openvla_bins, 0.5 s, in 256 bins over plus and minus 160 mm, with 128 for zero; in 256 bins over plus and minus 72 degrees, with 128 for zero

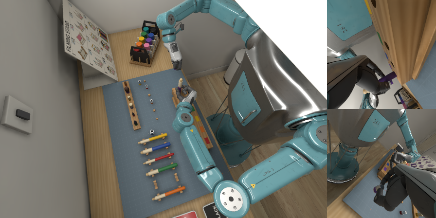R 62 -224 820, 0 45 89, 35 84 -42, 4, tips 18 33 106, 18 60 108, 7 44 65. L 82 -102 752, -44 -61 66, -88 43 -20, 6, tips 15 -32 125, 16 -61 126, 7 -44 66. Base. Camera 717, 0 -45 -89

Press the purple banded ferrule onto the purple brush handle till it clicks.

132 146 87 128 144 160 0 128 128 128 128 128 128 128 128 128 137 150 108 125 133 119 37 127 133 128 127 121 128 128 128 129 128 128 128
